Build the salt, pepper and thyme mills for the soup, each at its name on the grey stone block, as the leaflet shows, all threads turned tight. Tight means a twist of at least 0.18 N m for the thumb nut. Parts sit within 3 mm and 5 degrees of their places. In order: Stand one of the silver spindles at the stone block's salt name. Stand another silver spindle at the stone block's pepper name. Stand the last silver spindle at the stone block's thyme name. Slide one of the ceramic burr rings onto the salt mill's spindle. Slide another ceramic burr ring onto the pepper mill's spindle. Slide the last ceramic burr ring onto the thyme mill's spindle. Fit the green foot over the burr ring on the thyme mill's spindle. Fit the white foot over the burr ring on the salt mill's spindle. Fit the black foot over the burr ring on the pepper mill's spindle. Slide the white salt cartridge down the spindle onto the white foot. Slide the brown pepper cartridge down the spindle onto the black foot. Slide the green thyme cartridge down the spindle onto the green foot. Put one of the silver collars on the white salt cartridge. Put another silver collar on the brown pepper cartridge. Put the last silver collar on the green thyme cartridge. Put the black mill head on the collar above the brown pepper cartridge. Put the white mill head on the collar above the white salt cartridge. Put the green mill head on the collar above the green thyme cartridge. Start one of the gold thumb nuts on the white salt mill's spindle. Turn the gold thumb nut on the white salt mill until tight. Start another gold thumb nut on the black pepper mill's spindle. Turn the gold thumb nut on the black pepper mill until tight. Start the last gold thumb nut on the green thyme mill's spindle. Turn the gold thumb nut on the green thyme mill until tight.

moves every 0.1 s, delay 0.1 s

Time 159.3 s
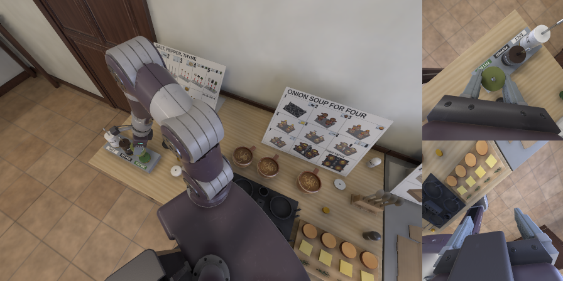C560 R612634210500600500557500418094e559533213 L425676342459591491479500598045e468561326 E555560

L502520499
L501512499
L501505500
hold
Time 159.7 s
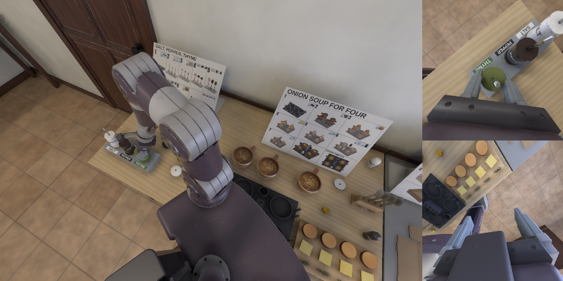C560 R612634210500600500557500418094e559533213 L425686342459591491479500598045e466569328 E555560

hold
hold
L500499500500500500500
hold
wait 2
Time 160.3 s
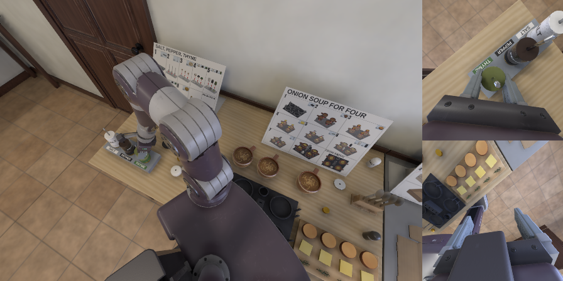C560 R612634210500600500557500418094e559533213 L424686342458590491479500598045e466570328 E555560

L501500500500500500514
hold
hold
hold
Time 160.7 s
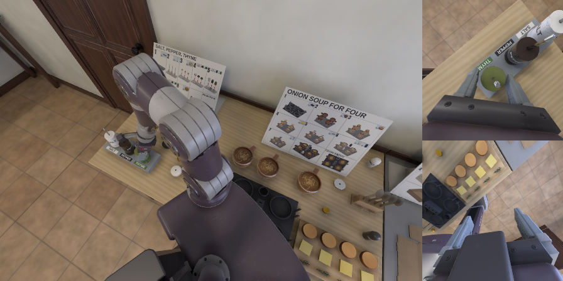C560 R612634210500600500557500418094e559533213 L425686342458590491479500598059e466570328 E555560

L501493499
L501486499
L503475501
L506467507
